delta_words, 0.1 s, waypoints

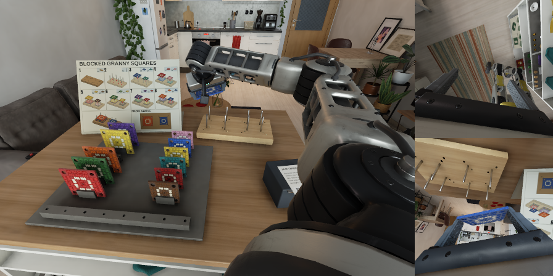R 5 255 677, 12 71 70, -96 26 -11, 97. L -397 206 -204, 0 100 0, 60 0 80, 110. Base. Head -53 34. Camera 447, 0 56 83, 100 0 0

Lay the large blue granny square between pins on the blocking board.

R right 20 down 16 away 9 tipaway 1 cw 8 tipleft 8 close 10 L right 1 down 1 B500500500 E501500
